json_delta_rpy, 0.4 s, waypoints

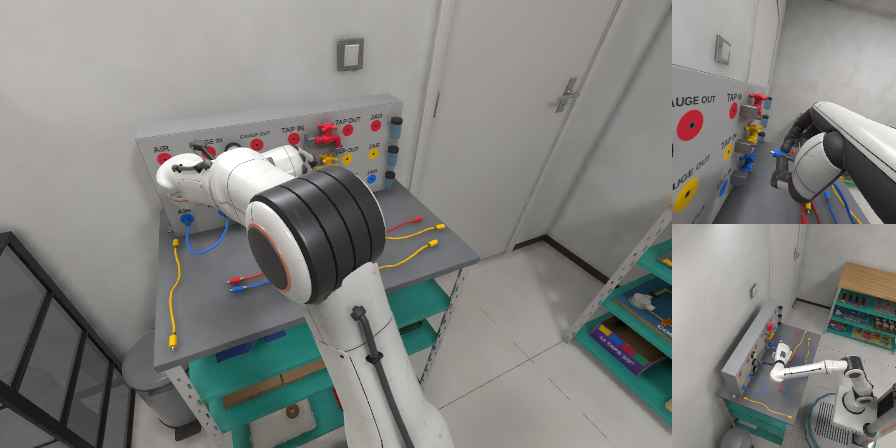R 695 -76 167, 39 -54 -74, -19 -84 51, 0, tips 27 51 154, 27 78 156, 9 64 89, -14 61 80, -31 59 73. Base. Head -23 38. Camera 21 123 586, 72 -31 -62, -40 -92 0

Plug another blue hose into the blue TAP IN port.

{"arm": {"position": {"x": 49.2, "y": -17.3, "z": -90.7}, "rotation": {"roll": -11.5, "pitch": 2.2, "yaw": 6.9}, "thumb": {"thumb_x": 2.0, "thumb_y": 12.8, "thumb_z": -6.0}, "index": {"index_x": 1.5, "index_y": -10.7, "index_z": -5.7}, "middle": {"middle_x": 0.0, "middle_y": 0.1, "middle_z": 0.0}, "ring": {"ring_x": -0.2, "ring_y": 0.4, "ring_z": -0.3}, "little": {"little_x": 0.8, "little_y": -0.5, "little_z": 0.5}}, "base": {"forward": 0.1, "left": 0.2, "turn_left": 0.0}, "head": {"pan": 0.6, "tilt": 0.1}}
